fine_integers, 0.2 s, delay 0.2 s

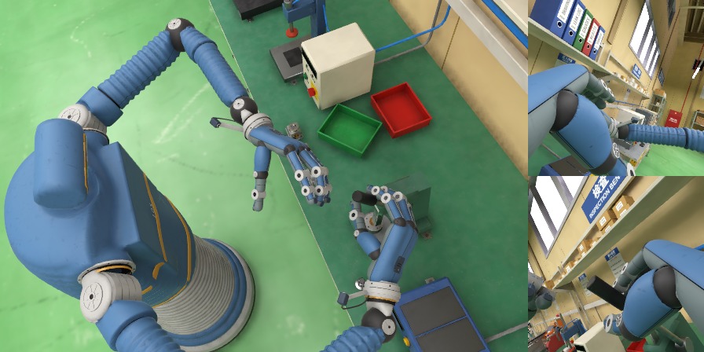R 739 -298 452, -1 98 -22, 86 12 50, 32, tips 26 46 198, 37 103 199, 7 104 199, -22 105 194. L 536 -238 513, -29 -89 -36, -72 45 -53, 154, tips 26 18 196, 37 -168 198, 7 -168 200, -22 -169 194. Camera 467 -687 1507, 4 47 -88, 93 -34 -14
73895,-29778,45233,-10073,-17974,-14381,3166,2638,4605,19818,3652,10304,19935,712,10418,19936,-2193,10520,19393,53576,-23813,51256,6880,-20295,11851,15360,2644,1756,19619,3712,-16765,19797,655,-16774,19962,-2188,-16854,19379

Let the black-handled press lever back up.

71259,-29811,43028,-8978,-19221,-14929,3153,2602,4599,19844,3747,10304,19934,714,10428,19932,-2185,10302,19338,55549,-32467,54242,5775,-19968,12407,15360,2640,1764,19616,3714,-16768,19795,655,-16794,19960,-2185,-16828,19361
